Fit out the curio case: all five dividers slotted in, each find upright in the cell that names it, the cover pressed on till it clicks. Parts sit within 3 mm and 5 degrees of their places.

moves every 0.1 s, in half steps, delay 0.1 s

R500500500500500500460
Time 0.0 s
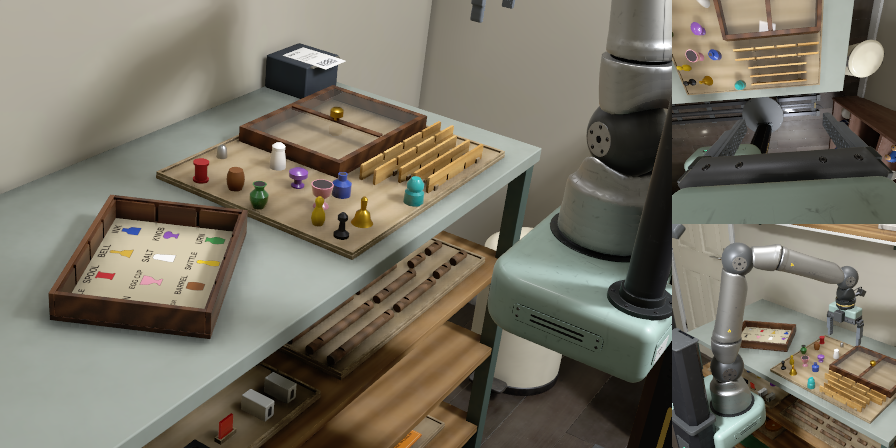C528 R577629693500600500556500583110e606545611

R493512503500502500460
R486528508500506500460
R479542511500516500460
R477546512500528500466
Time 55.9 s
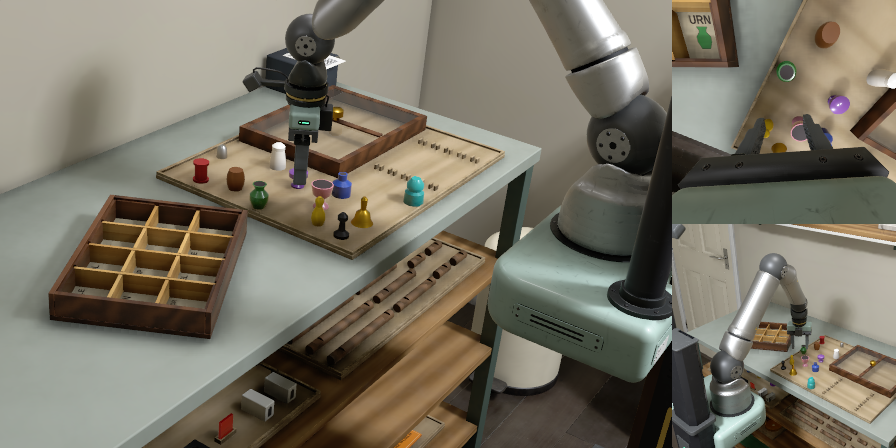C528 R501689645500600500500500600054e563566629

R531514523
R516512512
hold
hold
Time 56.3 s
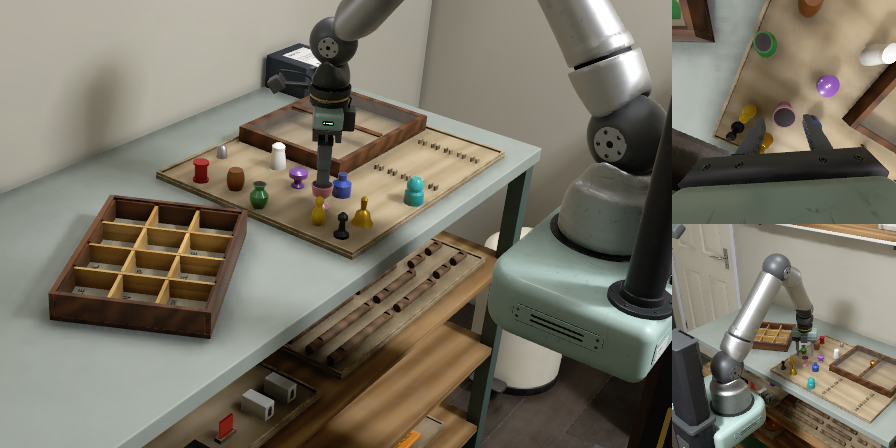C528 R508691650500600500499500600054e567566633

hold
R500512500500498500500
R500526500
R500534500
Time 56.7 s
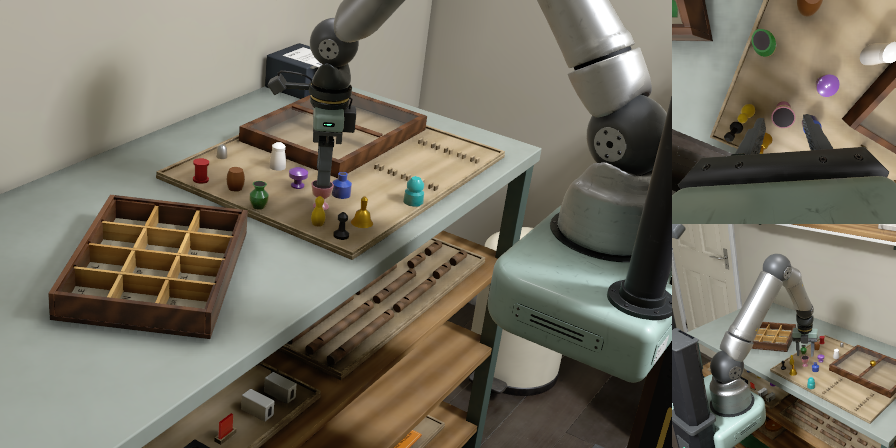C528 R509692650500600500498500600054e566566633

R500534500
R500528500
R500520500
hold
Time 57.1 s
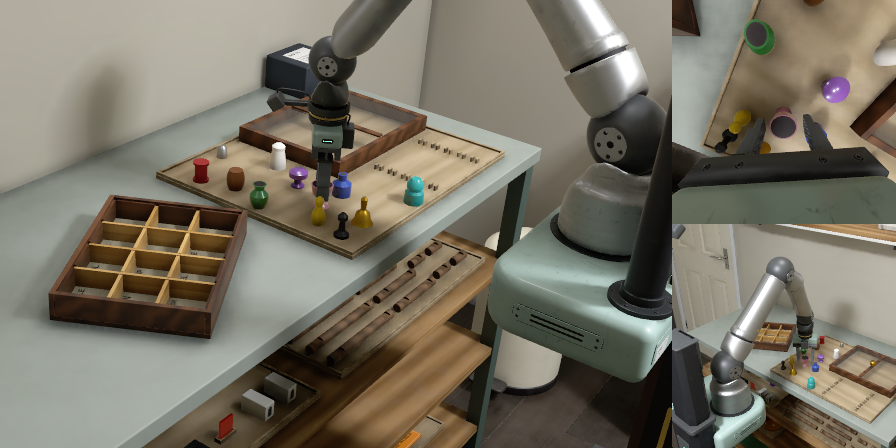C528 R508699650500600500498500600054e563570635

hold
hold
R500500500500498500460
R500500500500500500460
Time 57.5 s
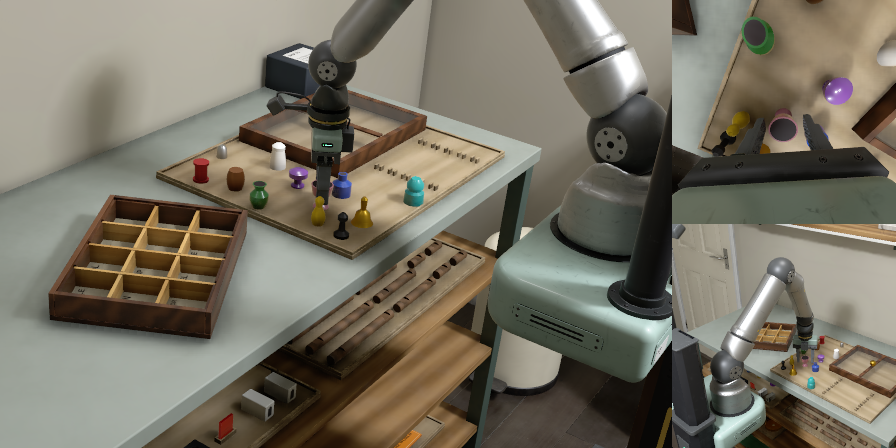C528 R508700650500600500498500600054e562571635

R500500500500500500460
R500500500500500500490
R500490500500500500490
R501470498500500500490
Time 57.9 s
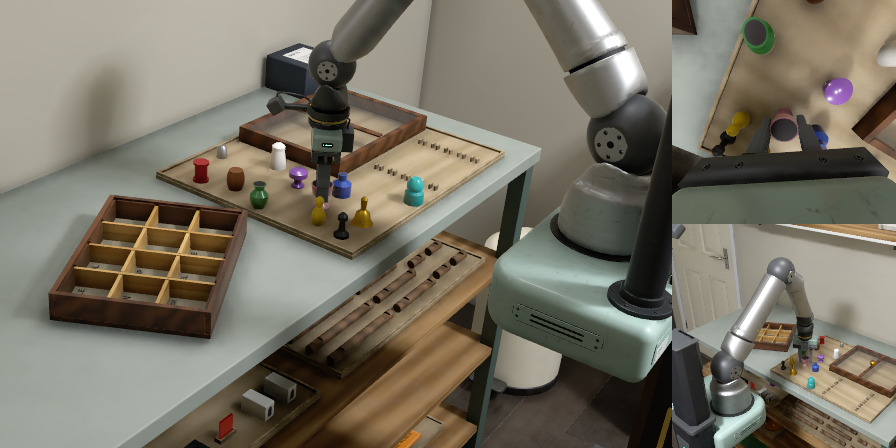C528 R509700650500600500498500600036e562571635

R492448490502496501500
R479430476500492500500
R462434458500488500500
R447456440500484500500
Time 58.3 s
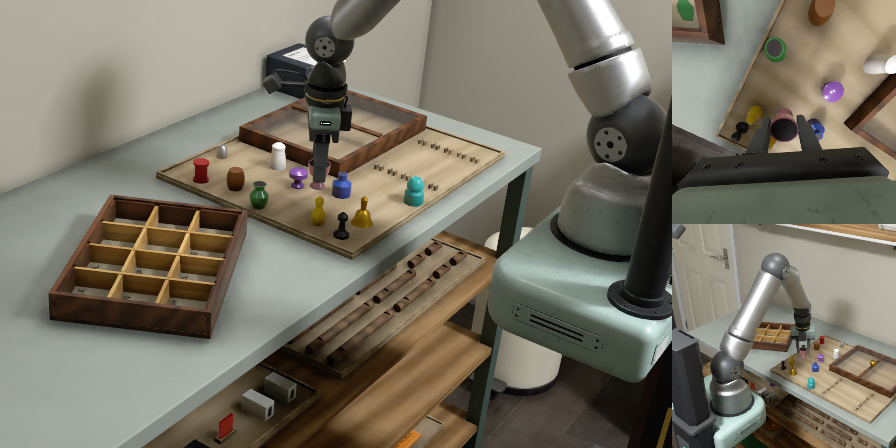C528 R505688647500600500494500600036e566565631

R437478427500480500500
R433490425500480500500
R433498425500480500500
R431500424500480500500
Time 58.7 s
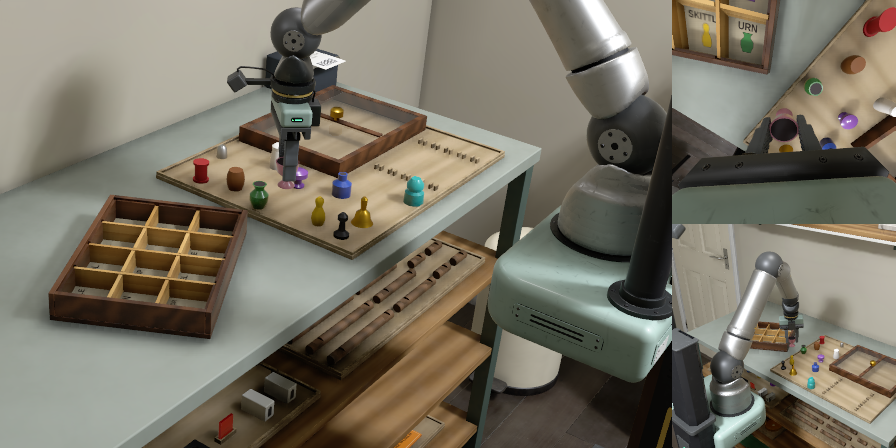C528 R491683631500600500479500598036e561566625

R432500422500482500500
R432500422500482500500
R433500425499480502500
R433500425499480502500
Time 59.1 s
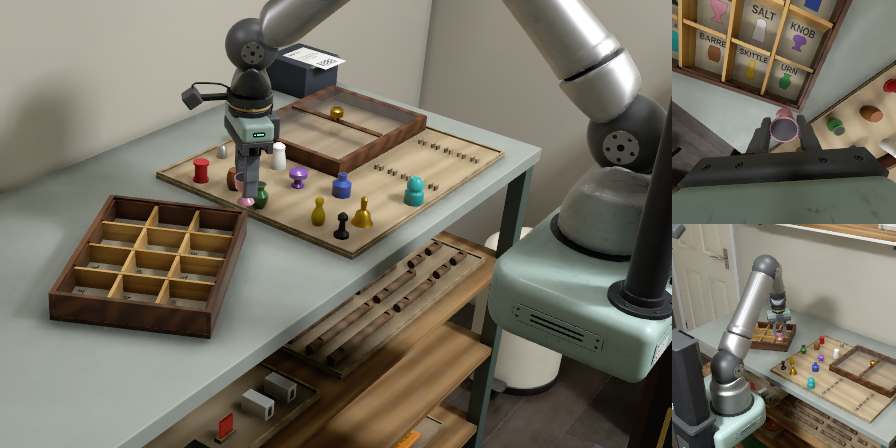C528 R478683616500600500467500594036e551572619

R434500423500480500500
R432500422500480500500e452546471
R433502425500482500500e453550469
R434504428499482502500
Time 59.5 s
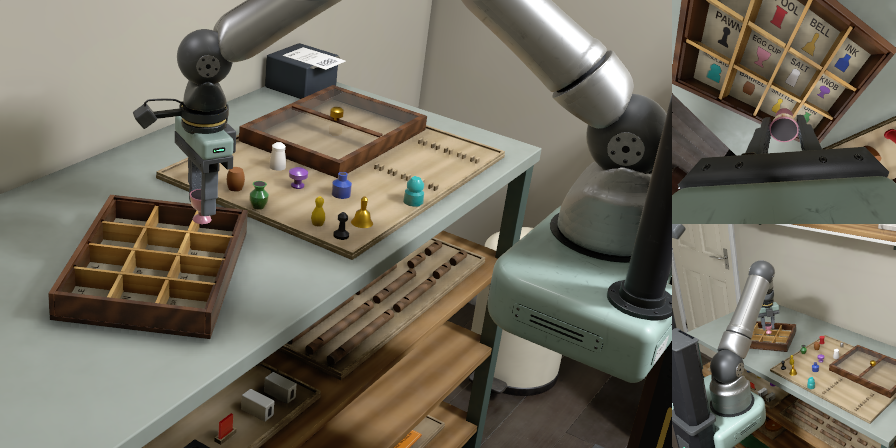C528 R461683597501600500451500587036e541581613

R439506431499482502500
R449510441502488501500
R462514458502494501500
R478518475
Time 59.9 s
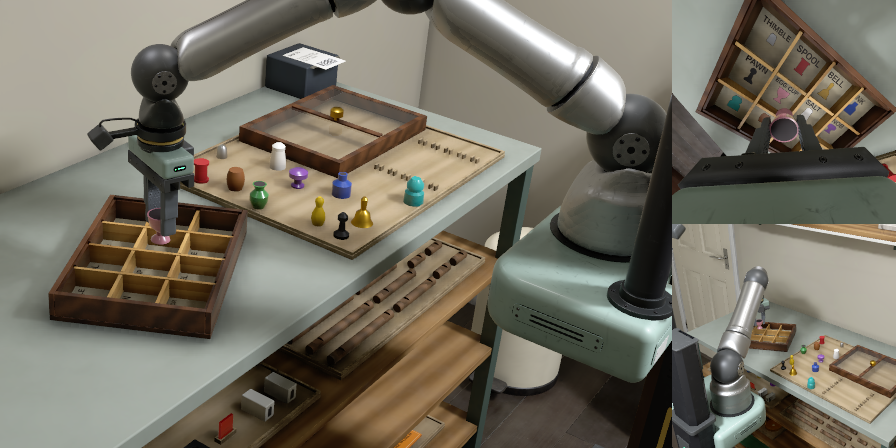C528 R449685583500600500442500581036e531592604

R490514489499498502500
hold
hold
R500500500
hold
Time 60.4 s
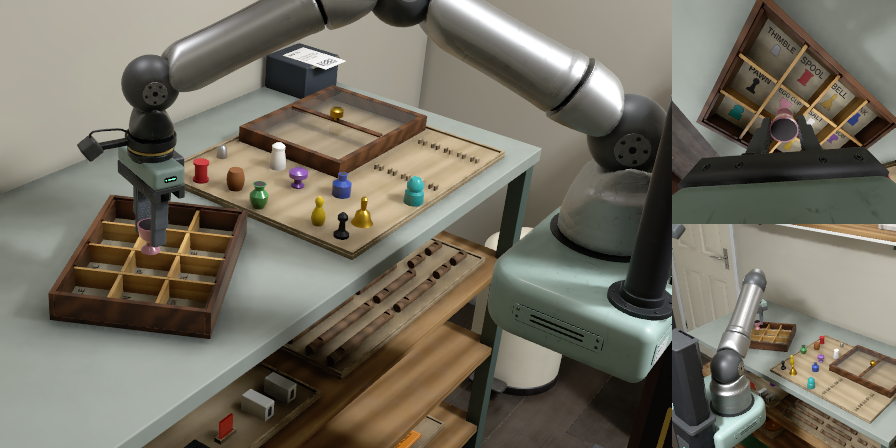C528 R447687580500600500441500580036e529596602

R500510500
R498530499
R498546499
R500550500
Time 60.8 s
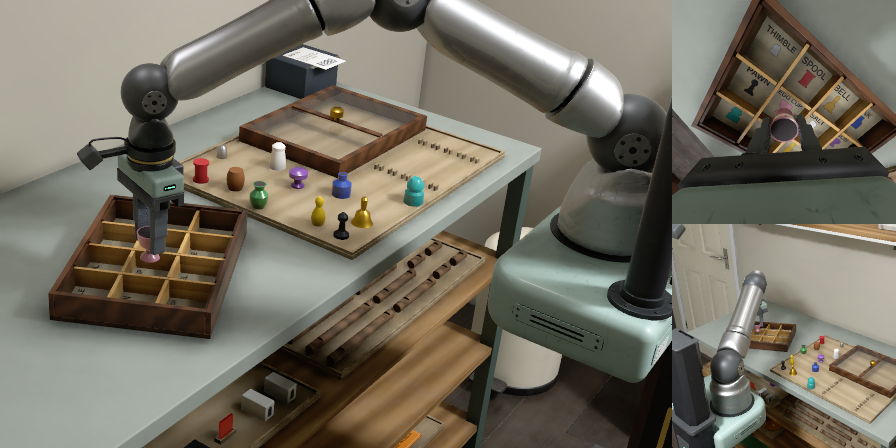C528 R446692580500600500441500580036e528598602

R500544500
R500532500
R500518500
hold
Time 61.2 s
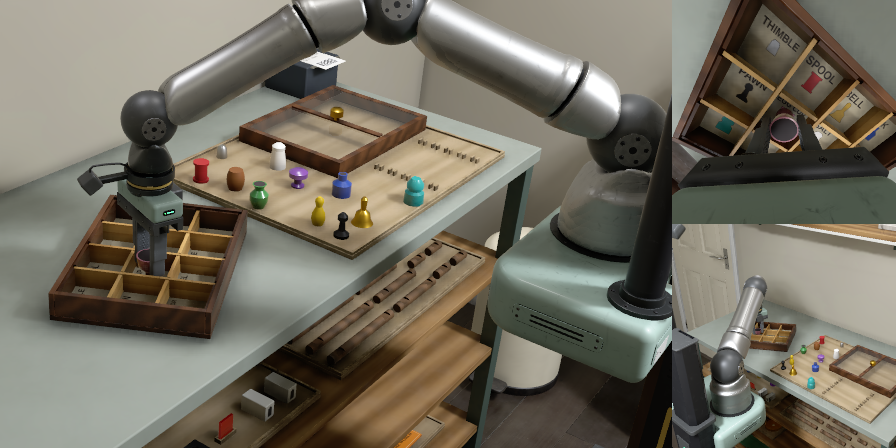C528 R446700580500600500441500580036e526603601

hold
R500504500500500500510
R500504500500500500508
hold
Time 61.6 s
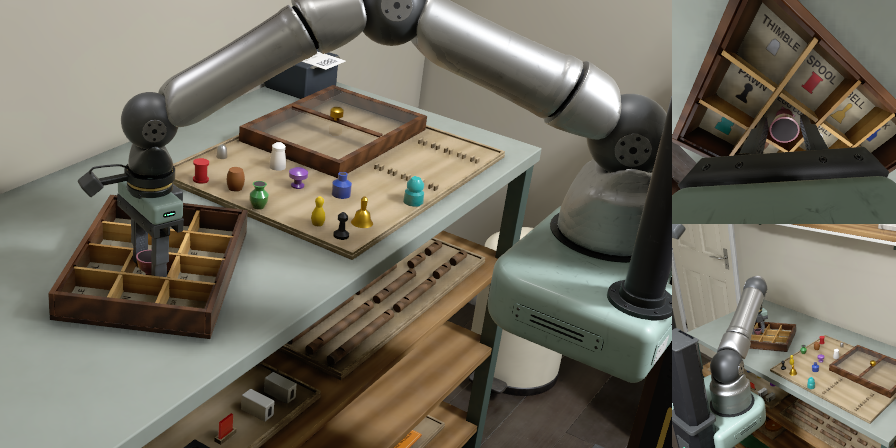C528 R446701580500600500441500580046e525603601

hold
R500486500
R500464500
R516450512500502500500
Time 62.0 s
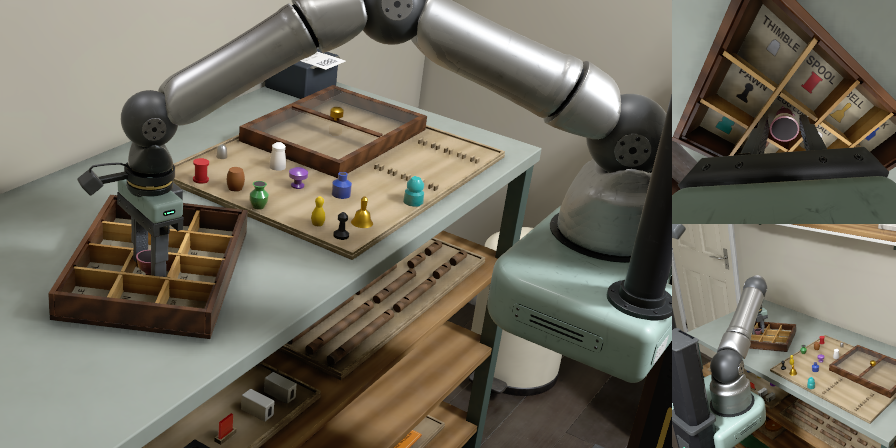C528 R446699580500600500441500580044e526602601

R544448536500506500500
R566456554500508500500
R580476562501510498500
R585492568499514497500
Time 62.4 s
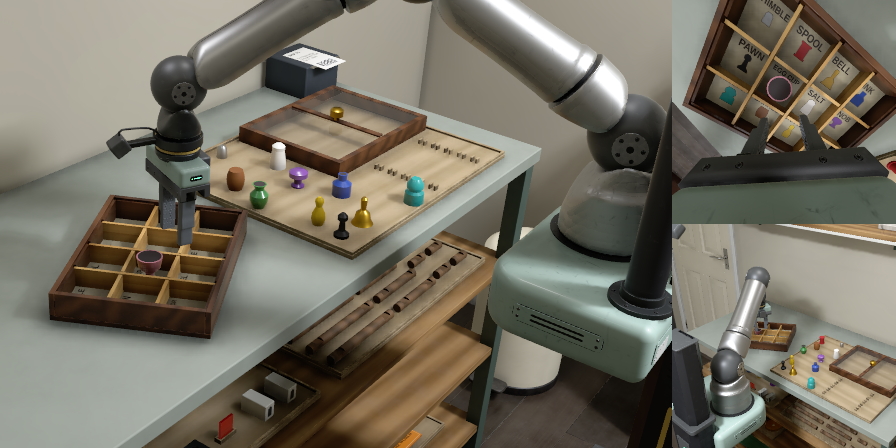C528 R455689587499600500444499583044e533589607

R587498569498514499500e555444545
R585498568500514500500e555448540
R585500568501514498500
R585500568501514498500
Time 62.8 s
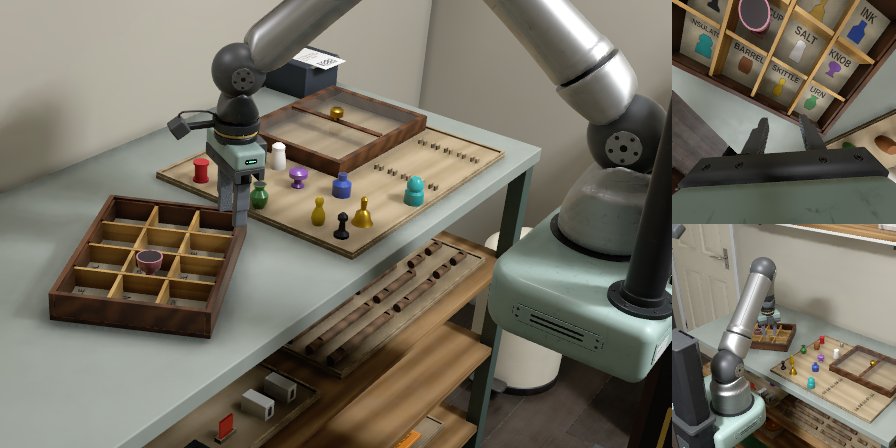C528 R476688604499600500454499589044e546575615

R585500568500514500500
R585500568498514499500
R587500569498512499500
R585500568501514498500
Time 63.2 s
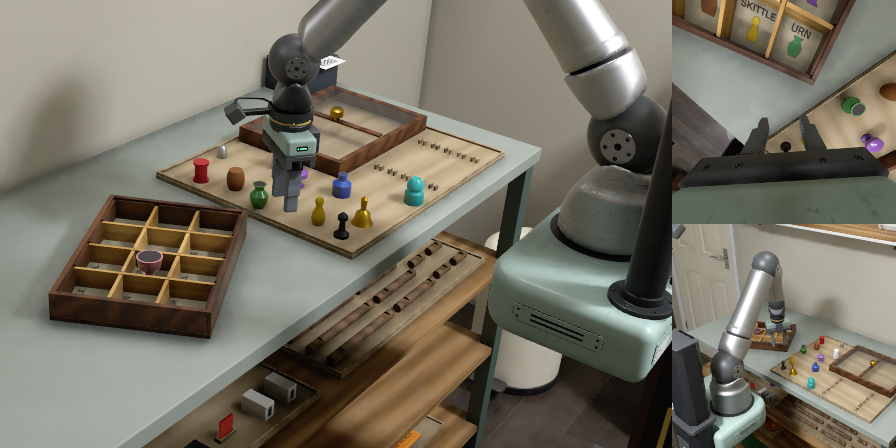C528 R496688619499600500464500593044e558566621

R585500568501514498500
R585500568500514500500
R587500569500514500500
R585500568501514498500
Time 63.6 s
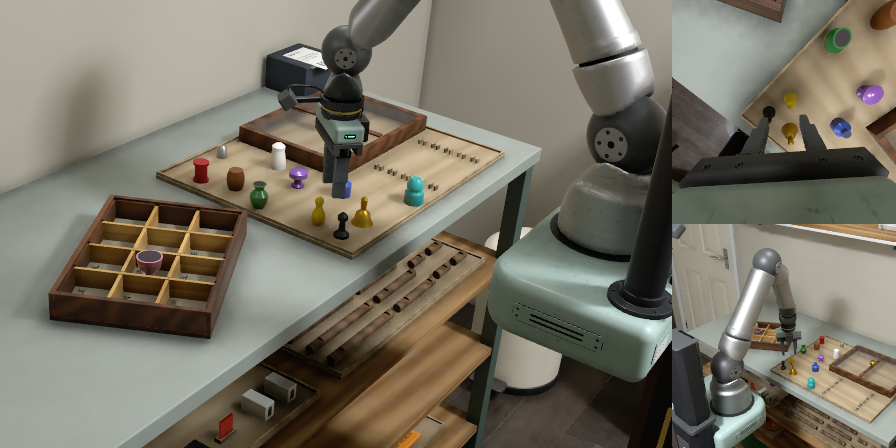C528 R515688634499600500474500597044e570560625

R585500568501514498500
R585500568500512500500
R585500568500512500500
R579504564498512499500
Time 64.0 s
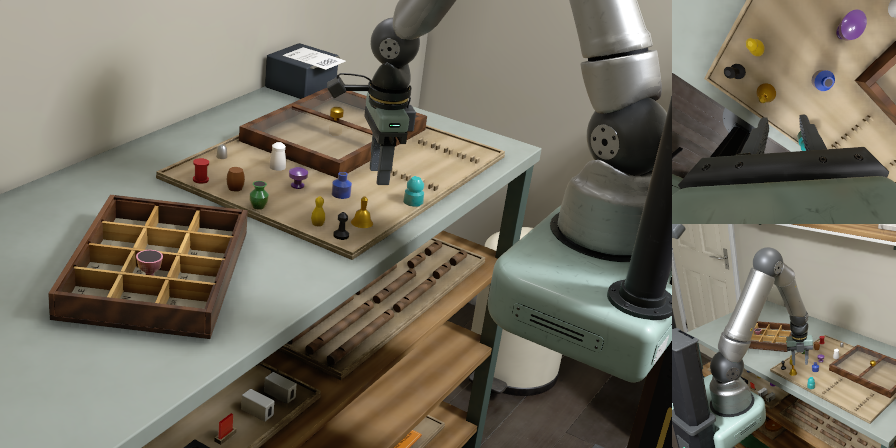C528 R534688649499600500484500599044e582556628

R570508554500510500500
R552510541501506498500
R531512526
R515512514
